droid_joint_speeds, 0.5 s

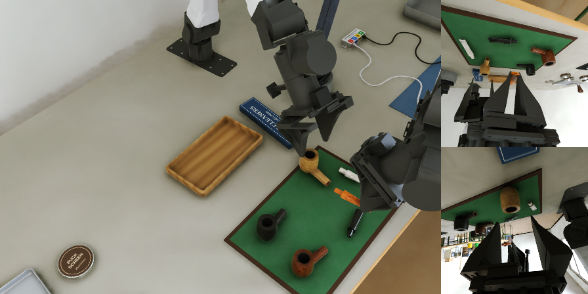R joints 69 16 102 23 85 -5, 213 128 77, 15 61 -78, -97 25 1, 62. L joints -12 -11 118 72 56 -103, 301 288 111, 13 -55 -82, 99 2 14, 13. Camera 782 394 772, -49 -44 -75, -63 78 -4

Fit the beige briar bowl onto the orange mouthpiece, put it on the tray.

[0.00, 0.10, 0.20, -0.28, 0.02, -0.01, 0.18, 0.00, 0.00, 0.00, 0.00, 0.00, 0.00, 0.89]
